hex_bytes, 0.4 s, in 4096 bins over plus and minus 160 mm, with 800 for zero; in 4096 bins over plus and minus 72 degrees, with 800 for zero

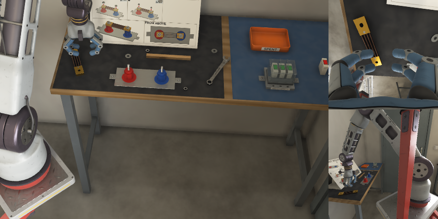R -258 1182 1197, 1 100 0, 100 -1 6, 37, tips 18 -27 130, 18 26 130, -18 27 130, -18 -26 131. Base. Camera 2095, 2 78 62, 100 -3 0

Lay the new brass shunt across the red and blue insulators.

8A667C9617FB7FC6A7B45800800800800800800800800800800800800800800800
